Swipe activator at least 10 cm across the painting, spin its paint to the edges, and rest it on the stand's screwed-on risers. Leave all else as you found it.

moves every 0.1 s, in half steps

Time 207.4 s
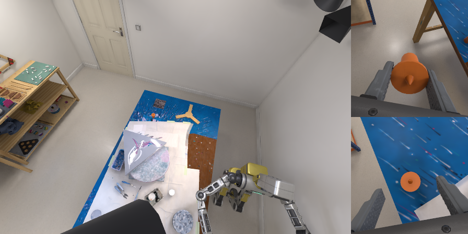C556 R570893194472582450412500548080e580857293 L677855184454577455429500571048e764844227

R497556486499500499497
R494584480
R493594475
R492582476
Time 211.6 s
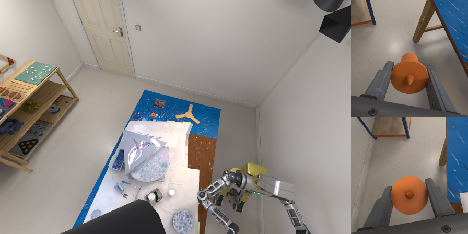C556 R621857204500576435400500500048e581847290 L677855184454577455429500571048e764844227

R500500500 B499500500
B496500499
B491500498
B484500498
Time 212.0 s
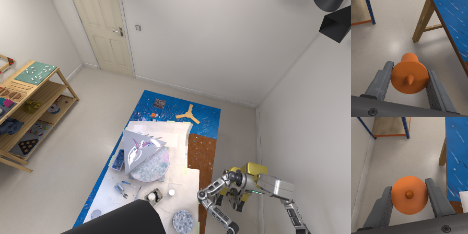C556 R621858205500576435400500500048e581847292 L677855186454577455430500571048e764844228

B477500497
B470500495
B465500494
B459500494
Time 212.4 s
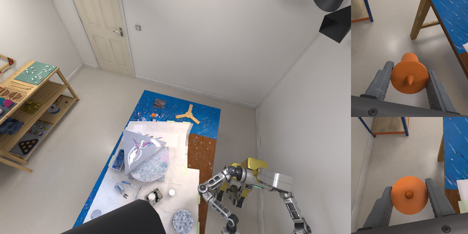C556 R623858219499576435400500501048e584847306 L678855198454577455430500572048e766844240

B454501493
B449501492
B445500491
B440500490
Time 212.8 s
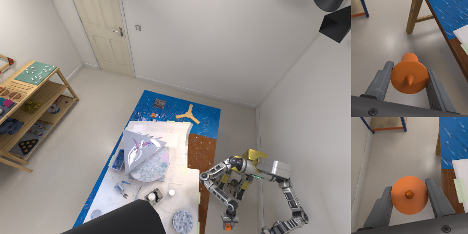C556 R626858242498576435400500504048e589847330 L681855220453577457432500574048e770844259

B437501489
B434501489
B432501489
B430500489
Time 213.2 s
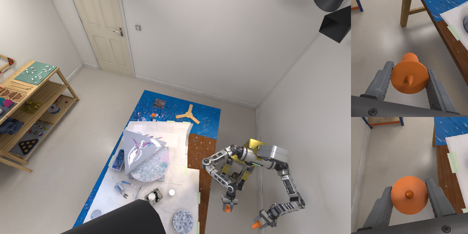C556 R631858272496576436400500507048e597847362 L685855249451577458435500576048e776844285

B429500489
B428501489
B429501489
B430501488
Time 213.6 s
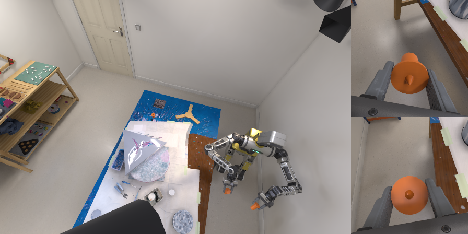C556 R638857306493576436401500510048e607847396 L691855280450577460437500578048e783844313

B431501488
B433501489
B435500490
B438500490
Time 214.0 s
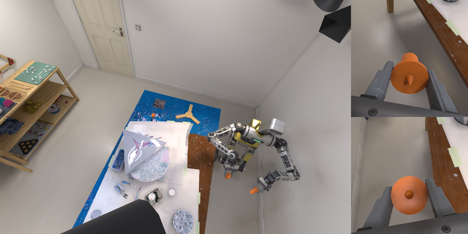C556 R645857337491576436401500514048e618847428 L698855309448576462440500580048e790844339

B442501491
B447501492
B452500492
B457500493
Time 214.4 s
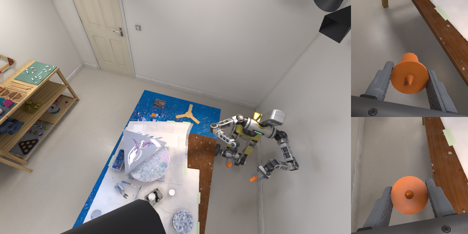C556 R652857361489576436401500517048e627847453 L704855333447576463442500582048e797844360

B462500494
B467500495
B474500496
B480500497
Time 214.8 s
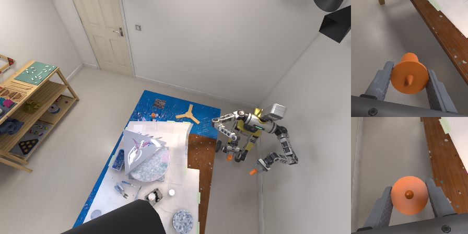C556 R657857377488576436402500518048e633847469 L708855347447576464444500583048e802844373

B487500498
B494500499
B497500501
B495500505
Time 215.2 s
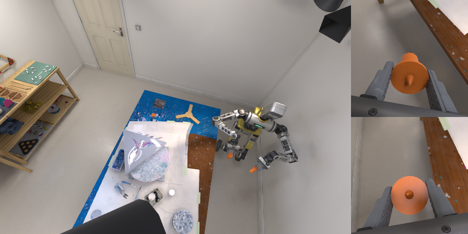C556 R658858380488576436402500518048e634847473 L709855350447577464444500583048e803844376

B490500510
B485500515
B480500520
B475500525
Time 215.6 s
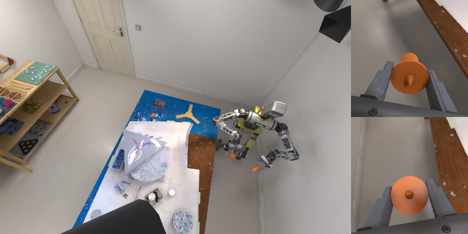C556 R665858381491576436401500514048e638847473 L717855354448577462440500580048e810844383

R503498500 B470499530
B465499534
L501498501 B461499539
B457498543
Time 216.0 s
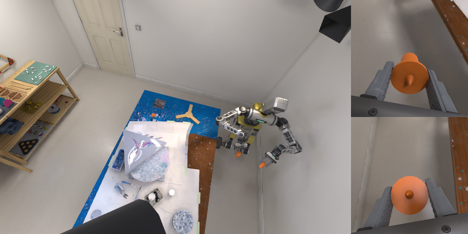C556 R683858385498576436400500504048e646847474 L737855364453577457432500574048e826844403

L503500500 B453498547
B450498551
B446497554
R500500500500498500500 B443497557
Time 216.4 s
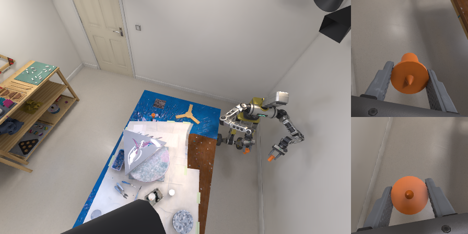C556 R707858395508576436401500488048e657847477 L765855382460577450422500562048e847844435

B440496561
R501500501 L501498501 B437496564
B435496566
B433496568
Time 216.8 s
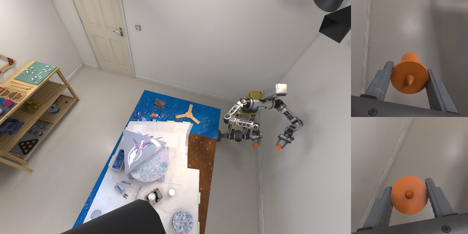C556 R735858413520576439405500468048e670847483 L794855411470577443411500546048e864844479

R500498500 B431496570
B429495571
B428495573
B427495574
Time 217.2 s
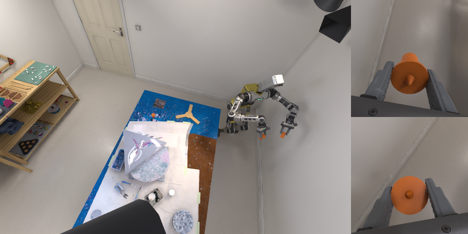C556 R762857439533576445414500448048e683847493 L820855450483576438403500525048e874844532

B427495574
B427495574
B427495574
B427495573
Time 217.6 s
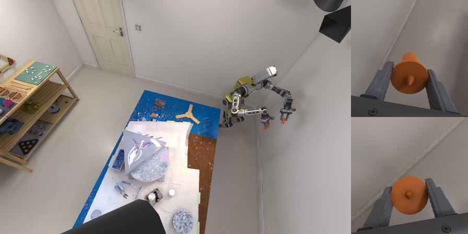C556 R784857471545576454428500430048e694847506 L837855496498576436400500503048e871844587

B428495572
B430495571
B432496570
B433496568
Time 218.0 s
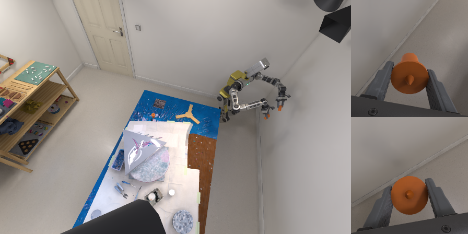C556 R796857506554576465445500416048e702847521 L843855542512576437402500481048e856844638

B435496565
B438496562
B441497560
B444497557
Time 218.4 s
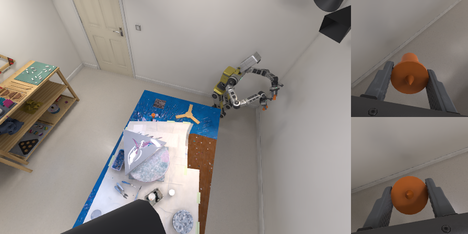C556 R801857539560576476463500407048e705847535 L840855583524576440408500462048e834844680

B447498554
R499500499 B451498550
L500500497 B455498546
B458498542
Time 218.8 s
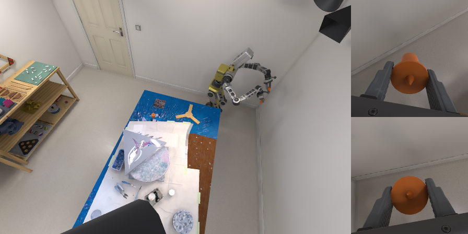C556 R800857566563576486478500403048e707847546 L832855615533576445415500448048e811844710

B462499537
R499500499 B467499533
B472499529
B477499524
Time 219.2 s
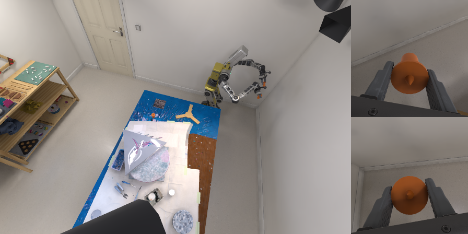C556 R797857583564576492488500401048e706847554 L824855636539576449421500439048e793844728

B481500519
B486500514
R500500497 L500500497 B491500509
hold
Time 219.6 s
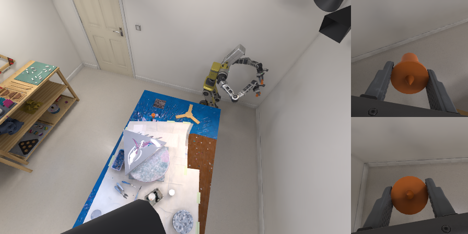C556 R795857591564576495493500400048e705847557 L819855644541576450423500436048e784844735

B494500495
B482501483
R496498502 B467501470
R492496500499502499500 L492496500 B454501459
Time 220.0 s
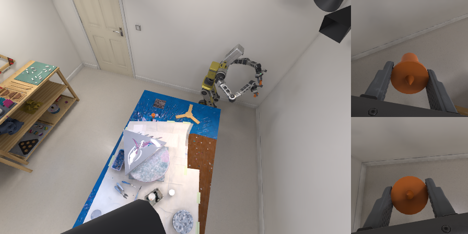C556 R784858588564577492488500401048e692847559 L811855640539577449420499439048e780844733

L496498499 B446502452
B442503448
R499498501 L500498500 B442503448
B446503451
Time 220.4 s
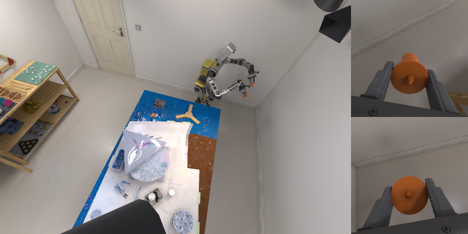C556 R745858583562576482472500404048e651847568 L780855630531577443412500452048e764844726

L500500500 B455502458
B467501469
B481500482
R506502500 L504502501
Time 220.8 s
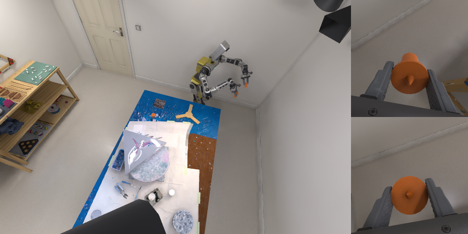C556 R720857583560576475462500407048e625847578 L759855627525576441408500461048e753844724

hold
hold
L500500500
hold
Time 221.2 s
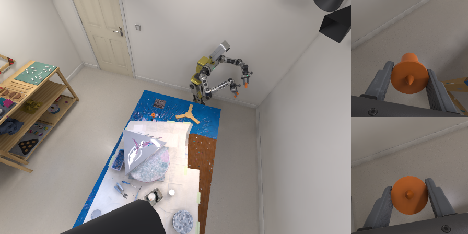C556 R721857582560576476462500407048e626847578 L760855627525577441408500461048e754844724

hold
hold
B499500497
B498500489
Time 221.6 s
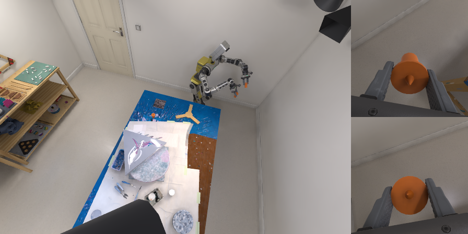C556 R720857582560576475462500408048e625847578 L760855626524577440408500462048e754844723

B495500480
B492500471
R497498500 L497498500 B490500463
B489501455
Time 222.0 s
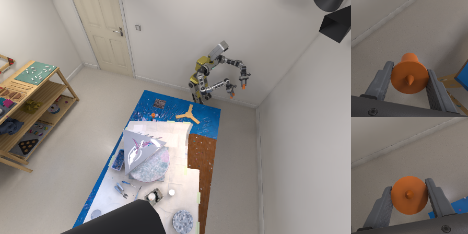C556 R705857577557576469453500412048e612847581 L749855617518577438404500471048e753844715

R499500499 L499500499 B487501447
L499500499 B485501441
R497500500 B483501435
B482501430
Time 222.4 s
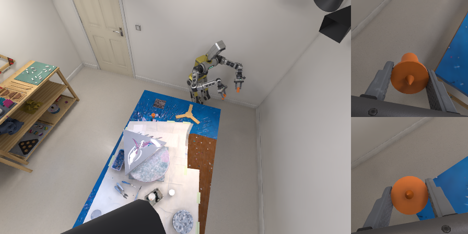C556 R675858571550576459437500422048e586847592 L725855602506577436401500490048e748844699

L500498500 B482501426
B481501423
B480502421
B479502420
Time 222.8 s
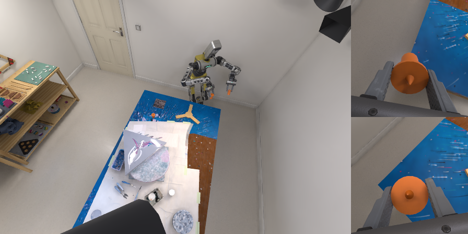C556 R636858572539576449421500439048e555847613 L692855590491577436401500514048e738844679

R499498501 L499500501 B480501420
B480501421
B481502423
B481502426
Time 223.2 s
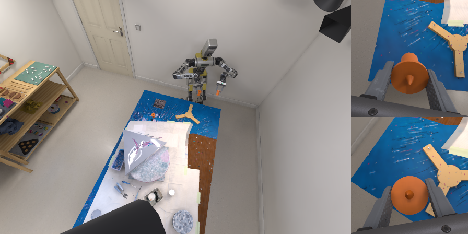C556 R598857582526576441408500460048e529847642 L657855586476577440407500537048e722844662

R503500500 B482501430
B484501435
B485501441
L503500500 B487500447
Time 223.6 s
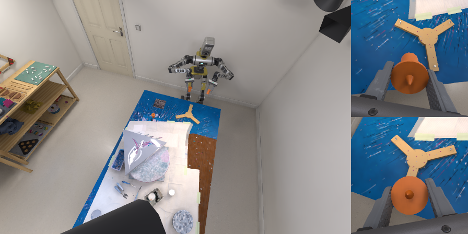C556 R570857597514576437402500479048e514847670 L628855589465577446416500554048e707844650

B489500455
B491500463
R503500497 L504500498 B492500471
B494500479
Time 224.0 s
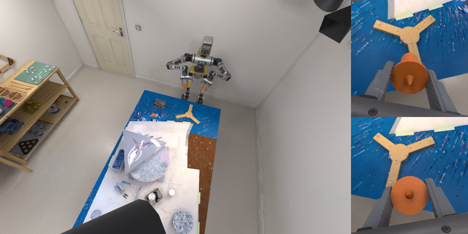C556 R556857607507576436401500489048e507847688 L614855594459577450422500563048e697844645

B497500488
R503500500 B501500496
L501500499 B510500498
B523500495
